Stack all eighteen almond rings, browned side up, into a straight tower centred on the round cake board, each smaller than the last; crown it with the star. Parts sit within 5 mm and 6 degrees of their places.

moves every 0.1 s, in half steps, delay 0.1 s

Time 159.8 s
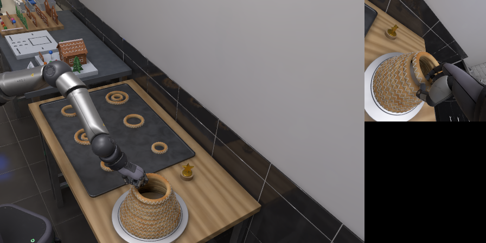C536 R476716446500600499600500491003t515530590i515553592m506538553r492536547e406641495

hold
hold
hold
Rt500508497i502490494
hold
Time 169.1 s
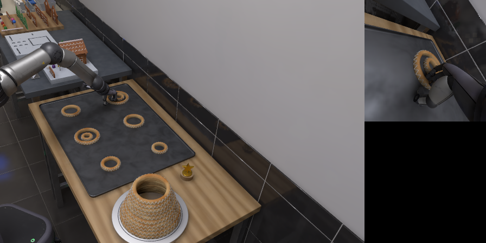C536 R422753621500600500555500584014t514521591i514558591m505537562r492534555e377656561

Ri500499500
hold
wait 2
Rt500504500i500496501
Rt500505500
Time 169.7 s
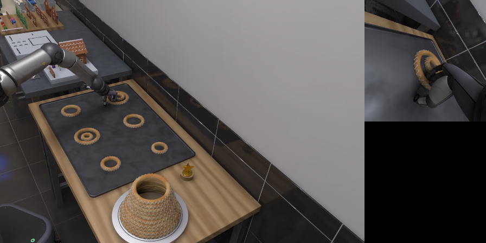C536 R422754621500600500555500584014t514521591i514558591m505537562r492534555e378656560

Ri500495500
Ri501495500
Rt500502500i501495500
Ri501495500
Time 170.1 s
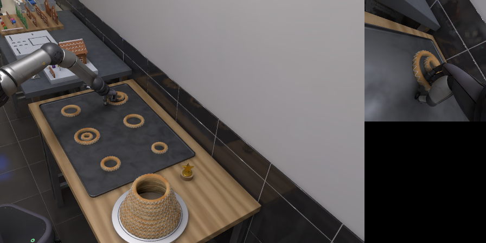C536 R422753621500600500555500584006t514525591i515553592m505536562r492534555e378656560

Ri499500500
Rt500501498i500497498
Rt501505497i501494497m501500498r500500498
Rt501508496i502491496m501500497
R497496501r500500497
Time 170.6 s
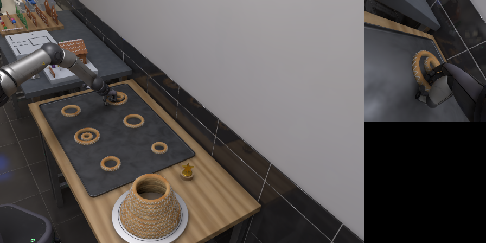C536 R422754621500600500555500584004t514526590i515550591m505536561r492534555e378656560

R497486501t501509496i501491496m500500497
R496470500r500500498
R498446499m500500497r500500498
R499424493500502500500r500500498
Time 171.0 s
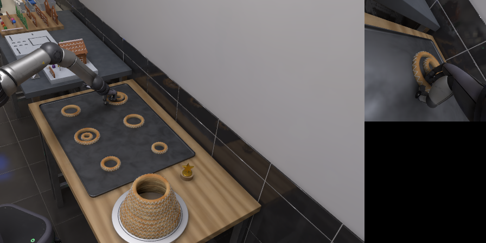C536 R422752621500600500555500583004t515527590i515550592m506536558r492534552e377655561

R508408467500510500500
R519402434500516500500i502490495m500500498r500500498
R529412401500522500500e515394443
R534424380500524500500
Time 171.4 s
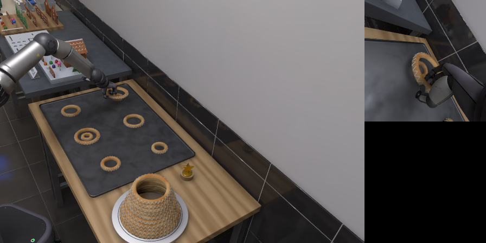C536 R423740617500600500558500581004t515527590i515550592m506536555r492534550e373644559

R538436368500524500500t501509497i502490494m500501498r500501499
R539440364500524500500
R539440364500524500500
R539440364500524500500r500501499
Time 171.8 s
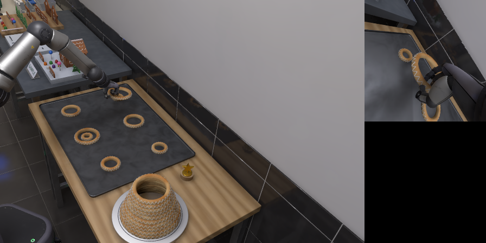C536 R429728598500600500568500573004t515527590i515550592m506537553r492534548e372630552

R542442363500524500500
R541444365500524500500
R539446364498524499500e510450434
R540448362498524499500e511454432
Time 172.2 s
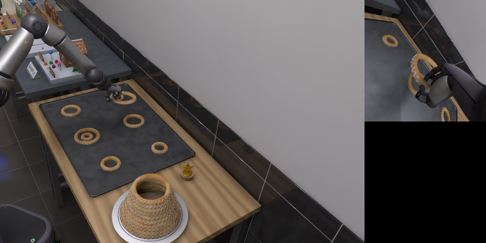C536 R437719576500600501577499564004t515527590i515550592m506538553r492535547e373621543

R540450362498524499500e512460429
R543454361500526500500e514464425
R543458361500526500500e514472430
R544460359500526500500
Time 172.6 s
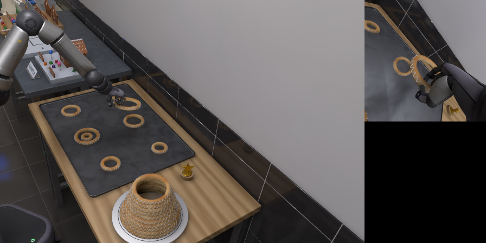C536 R444711555500600500585500553004t515527590i515550592m506538553r492535547e375613532

R542464359500524500500
R543468357498524499500e514500478
R543472357498524499500e521508488
R544474358498524499500e528512486
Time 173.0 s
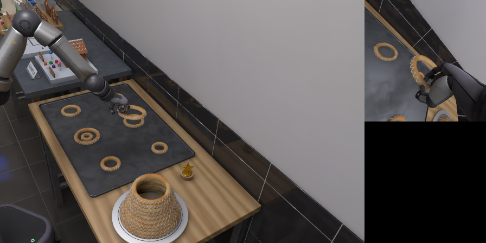C536 R451706532500600501591499541004t515527590i515550592m506538553r492535547e377611523

R544478358500524500500e535514470
R545482356500524500500e542518460
R545488356500524500500e547522455
R545492356498524499500e550526452
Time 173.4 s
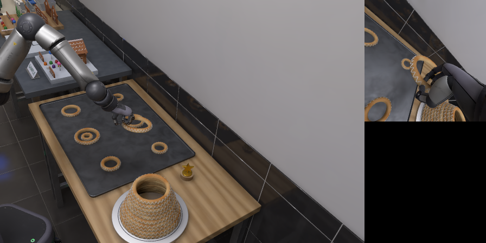C536 R458702509500600501596500528004t515527590i515550592m506538553r492535547e382613520

R545494356498524499500e553532449
R543498355498524499500e558544458
R543500355498526499500e560556464
R543500357498526499500
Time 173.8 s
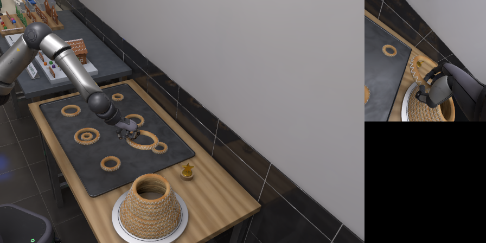C536 R466701486500600500599500515004t515527590i515550592m506538553r492535547e390617512

R544498359498524499500
R543498361500524500500
R539502370500522500500
R535506384498520499500
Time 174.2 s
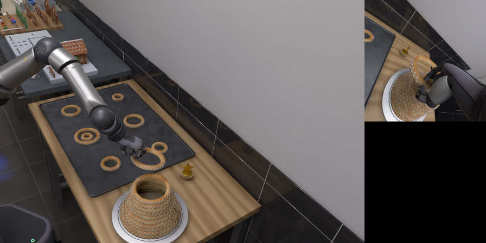C536 R474702464500600500600500502004t515527590i515550592m506538553r492535547e399627505

R523522414498514499500
R509538445499510497500
R499550473
R493550490
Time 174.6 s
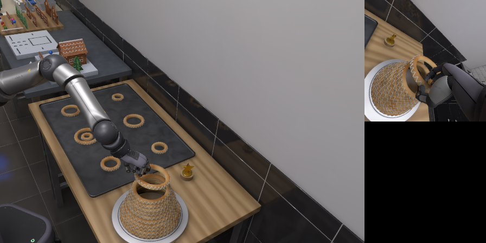C536 R478705448499600500600501493004t515527590i515550592m506538553r492535547e404636496

R492542499
R493530501e509518500
R495518502e508514501
hold
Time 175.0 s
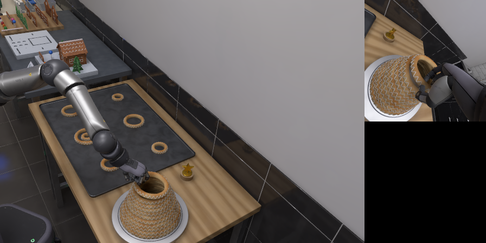C536 R478712446500600500600500491004t515526591i515549592m506538553r492535547e405639494

R497504501
hold
hold
R499498502
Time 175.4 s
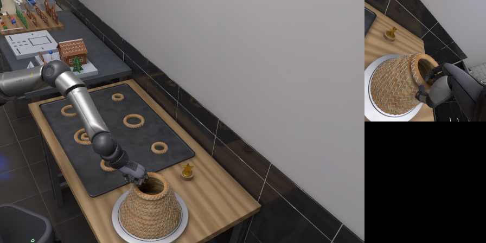C536 R477713446500600500600500491004t515526591i515549592m506538553r492535547e406640494

R498498504500502500500
R500502509500510500500
R501506513500516500500
R501506513500516500500
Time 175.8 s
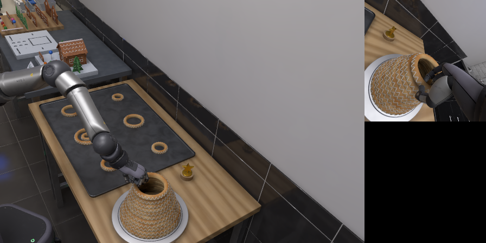C536 R477714447500600500599500489004t515526591i515549592m506538553r492535547e406640495

R500504509
hold
hold
hold
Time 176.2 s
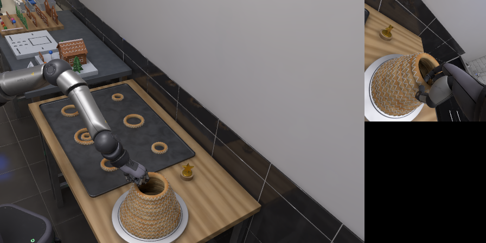C536 R478715448500600500599500483004t515526591i515549591m506538553r492535547e406640497

hold
hold
R498498504
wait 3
R497500503t500507497i502493496r500501500
Rt500502499i501497499r500501500
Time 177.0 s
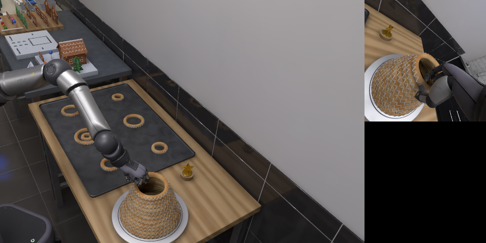C536 R478715448500600500599500483004t515526591i515549591m506538553r492535547e406640497

R497486503t500499500i500501500r500499500
R499472502t500498500i499502500r500499500
R499470502t500496500i499504500
Rt500495500i499507500m500499502r500500502
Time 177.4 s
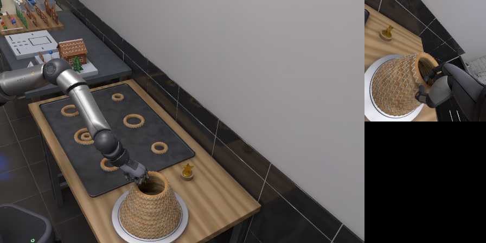C536 R478714448500600500599500483006t515525591i516550592m506538553r492535547e406639498

Rt500497500m500500505r500499505
Rt499499500m500500506
Rm500500505r500499505
R497498501m500500505
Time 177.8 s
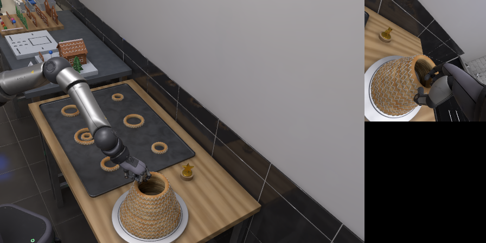C536 R478711448500600500599500483013t515521591i515556592m506537557r492534551e406639498

R497496503t500498500i500502500r500500503
R493484506i499502500
R487472514500498500500
R471468535500486500500
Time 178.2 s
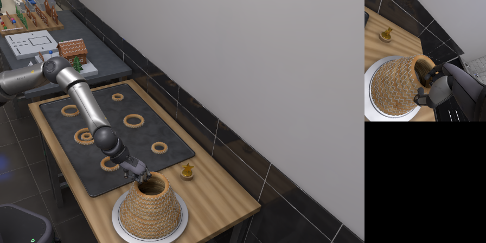C536 R478711448500600500599500483015t514520591i514558592m506537562r492534555e406638498

R453474560500472500500e470444524
R439486578500458500500
R430494587500452500500
R428500591500448500500e467454534
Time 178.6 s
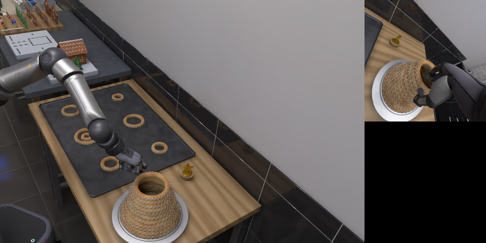C536 R472707456500600500600500495016t514520591i514559592m506537562r492534555e402631502

R428502592500448500500e471464540
R428506592500448500500
R428508592500448500500
R427512590500448500500
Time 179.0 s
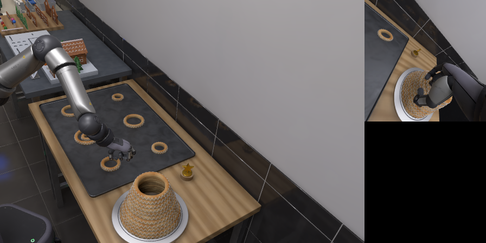C536 R461707470501600500597499523016t514519591i514559592m506537562r492534555e396624508

R427514590500448500500
R429520589499448502500
R429524589499448502500e477480512
R430530587500446500500e484488515
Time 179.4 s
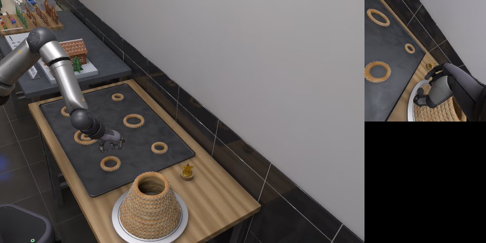C536 R449710484501600500587499549016t514519591i514559592m506537562r492534555e392619512

R430534587502446501500e493502530
R433538586502448501500e498510534
R434542584500448500500e500510529
R434546582500448500500
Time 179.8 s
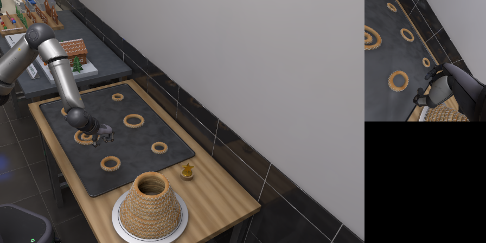C536 R439715498500600500569500572016t514519591i514559592m506537562r492534555e389618516

R434550582500448500500
R435552581500448500500
R436554579500448500500
R436556579502448501500
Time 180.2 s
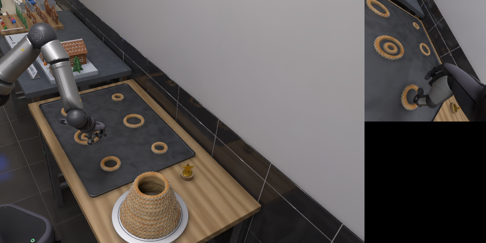C536 R429723511501600500546500589016t514519591i514559592m506537562r492534555e390619519

R436556579502448501500
R437558577500448500500
R440560574500448500500e522532514
R446566566500450500500e528540510
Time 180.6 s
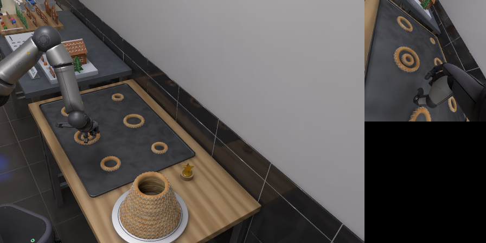C536 R419732523500600500519500598016t514519591i514559592m506537562r492534555e392623522

R456570555500456500500
R469564539500470500500
R481552522
R491532511
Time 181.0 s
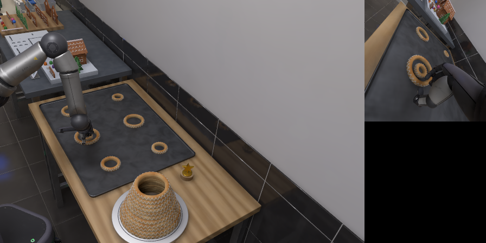C536 R411743533500600500494500600016t514519591i514559592m506537562r492534555e397630523

R494516504
hold
hold
hold
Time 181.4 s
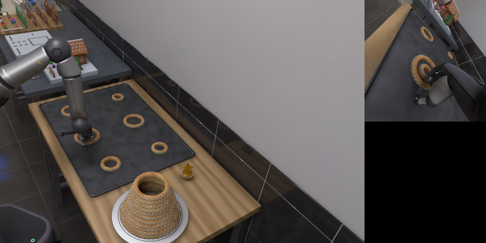C536 R410748534500600500491500600016t514519591i514559592m506537562r492534555e399633523

hold
hold
hold
R498500499
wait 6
R499510502
R501520503
R500522504499500502500
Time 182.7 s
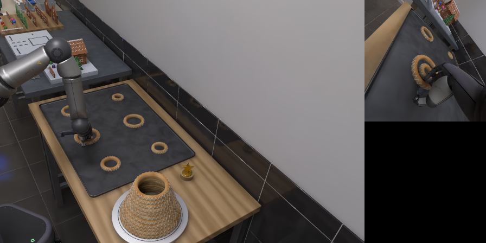C536 R410748534500600500491500600016t514519591i514559592m506537562r492534555e399633523

R500514511
R497506525
R494500537
R495496535i500501500
